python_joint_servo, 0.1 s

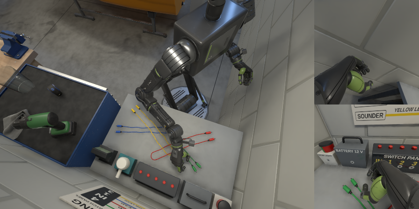R joints -23 28 16 116 4 -53 89, 404 -436 43, 57 23 -79, 37 -93 0, 14, tips 17 26 106, 17 67 108, 6 44 74, -10 40 66, -21 39 60. L joints -55 14 -2 137 -9 -20 100, 273 185 81, 61 -66 -45, -66 -73 18, 27, tips 15 -26 124, 21 -68 126, 4 -68 126, -12 -68 122, -28 -71 109. Torso joints 474. Base. Camera 345 -519 954, -34 19 -92, 62 78 -7
right.servo_j([-0.393, 0.492, 0.271, 2.016, 0.074, -0.929, 1.549])
right.gripper.move(0.014)
right.move_thumb(0.017, 0.026, 0.106)
right.move_index(0.017, 0.067, 0.108)
right.move_middle(0.006, 0.044, 0.074)
right.move_ring(-0.010, 0.040, 0.066)
right.move_little(-0.021, 0.039, 0.060)
left.servo_j([-0.955, 0.242, -0.032, 2.389, -0.159, -0.349, 1.740])
left.gripper.move(0.027)
left.move_thumb(0.015, -0.026, 0.124)
left.move_index(0.021, -0.068, 0.126)
left.move_middle(0.004, -0.068, 0.126)
left.move_ring(-0.012, -0.068, 0.122)
left.move_little(-0.028, -0.071, 0.109)
torso.move(0.474)
base.move(0.000, 0.000, 0.000)

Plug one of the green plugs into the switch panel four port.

right.servo_j([-0.271, 0.510, 0.180, 1.968, 0.033, -1.081, 1.518])
right.gripper.move(0.015)
right.move_index(0.017, 0.068, 0.108)
left.servo_j([-0.954, 0.243, -0.033, 2.389, -0.158, -0.350, 1.740])
left.move_index(0.021, -0.069, 0.125)
left.move_middle(0.004, -0.067, 0.125)
left.move_little(-0.027, -0.070, 0.109)
